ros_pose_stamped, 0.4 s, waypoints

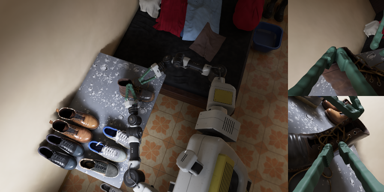R 679 -482 127, 57 80 -20, 55 -18 82, 12. L 730 -389 192, 53 -85 5, -59 -40 -70, 0. Camera 352 135 1540, 17 -34 -93, -93 -38 -4
right_pose: {position: {x: 0.6791, y: -0.4819, z: 0.1265}, orientation: {x: 0.440, y: 0.639, z: 0.631, w: 0.011}}
right_gripper: {position: 0.0116}
left_pose: {position: {x: 0.7295, y: -0.3894, z: 0.1922}, orientation: {x: 0.429, y: -0.541, z: 0.719, w: 0.084}}
left_gripper: {position: 0.0000}

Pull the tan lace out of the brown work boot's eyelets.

right_pose: {position: {x: 0.6678, y: -0.4451, z: 0.1332}, orientation: {x: 0.466, y: 0.629, z: 0.622, w: 0.033}}
right_gripper: {position: 0.0086}
left_pose: {position: {x: 0.7316, y: -0.3875, z: 0.1843}, orientation: {x: 0.433, y: -0.543, z: 0.715, w: 0.082}}
left_gripper: {position: 0.0004}
